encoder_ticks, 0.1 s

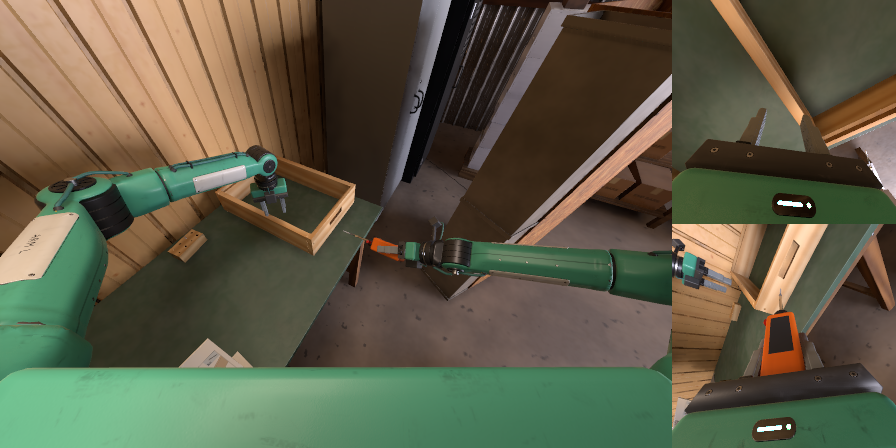R joints 67 60 -106 114 -140 6 75, 530 -159 972, 43 72 -54, 32 -68 -66, 42. L joints 79 32 -95 74 83 -77 59, 693 218 982, -1 1 -100, 28 -96 -1, 51. Torso joints 791. Base. Head 0 50. Camera 134 -1 1578, 64 0 -77, 0 -100 0
2809,2733,843,3341,451,2116,2905,42,2942,2414,967,2887,2997,1168,2718,51,791,0,0,2048,2047,2617

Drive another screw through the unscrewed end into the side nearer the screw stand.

2697,2740,932,3330,357,2088,2839,32,2936,2412,975,2892,2991,1164,2833,51,792,0,0,2048,2047,2617
